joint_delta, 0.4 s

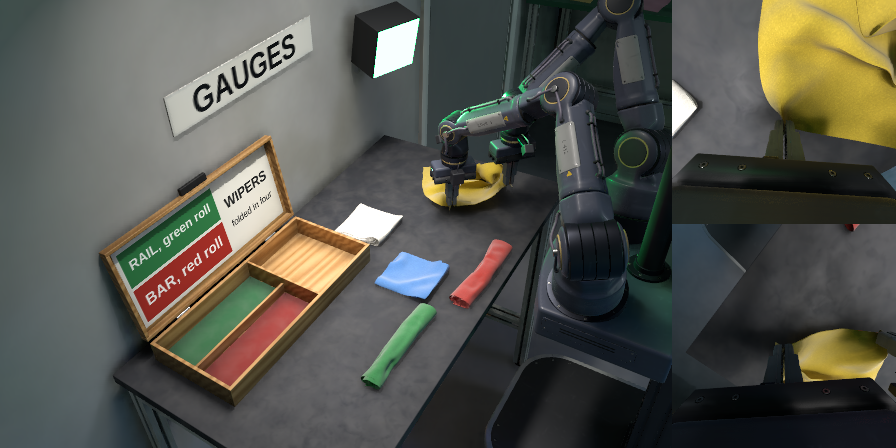R joints 18 28 25 123 -48 45 -96, 372 -202 83, 0 0 -100, 65 76 0, 2. L joints -63 78 -55 77 44 60 -39, 483 -86 50, 0 0 -100, -72 -69 0, 2. Torso joints 492. Base. Camera -94 1193 1068, 48 -63 -62, -82 -56 -7

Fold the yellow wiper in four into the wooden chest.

R494458538491574546487499 L491445467497457570511498 B500500500
